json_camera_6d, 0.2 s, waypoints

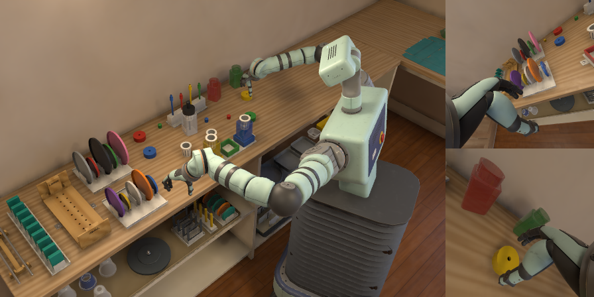R 114 -282 2237, 0 73 68, -38 -63 68, 71, tips 13 -2 104, 20 81 105, 6 81 105. L -143 138 1558, 0 73 68, 94 23 -25, 60, tips 13 -3 104, 20 -75 105, 6 -76 105. Base. Camera 1361, 0 -73 -68
{"right": {"position": [0.114, -0.282, 2.237], "rotation": [-0.923, 0.259, -0.285, -0.385, -0.629, 0.676], "gripper": 0.071, "thumb": [0.013, -0.002, 0.104], "index": [0.020, 0.081, 0.105], "middle": [0.006, 0.081, 0.105]}, "left": {"position": [-0.143, 0.138, 1.558], "rotation": [0.336, -0.640, 0.691, 0.942, 0.228, -0.247], "gripper": 0.060, "thumb": [0.013, -0.003, 0.104], "index": [0.020, -0.075, 0.105], "middle": [0.006, -0.076, 0.105]}, "base": [0.000, 0.000, 0.000]}

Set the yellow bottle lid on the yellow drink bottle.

{"right": {"position": [0.114, -0.275, 2.243], "rotation": [-0.923, 0.259, -0.285, -0.385, -0.629, 0.676], "gripper": 0.071, "thumb": [0.013, -0.003, 0.105], "index": [0.020, 0.082, 0.106], "middle": [0.006, 0.081, 0.105]}, "left": {"position": [-0.143, 0.138, 1.558], "rotation": [0.336, -0.640, 0.691, 0.942, 0.228, -0.247], "gripper": 0.060, "thumb": [0.013, -0.002, 0.105], "index": [0.020, -0.075, 0.105], "middle": [0.006, -0.076, 0.105]}, "base": [0.000, 0.000, 0.000]}
